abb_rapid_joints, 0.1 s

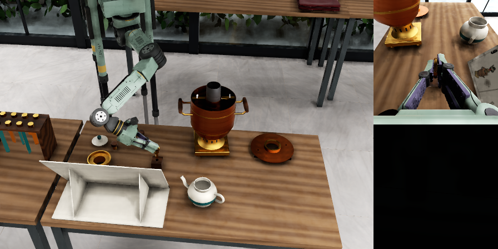R joints -11 101 113 75 -61 -106 54, 873 -59 111, 36 76 -54, 90 -43 0, 6. Torso joints 617. Base. Camera 2072 -328 1243, -73 25 -64, 33 94 0
MoveAbsJ [-10.8,100.9,112.8,75.5,-61.0,-106.0,54.3], vmax, fine, tool0;
g_MoveTo 5.9;
Set_torso [617.4];
Set_base [0.0,0.0,0.0];

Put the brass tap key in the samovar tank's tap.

MoveAbsJ [-10.5,102.3,113.6,75.6,-62.6,-105.6,54.3], vmax, fine, tool0;
g_MoveTo 0.0;
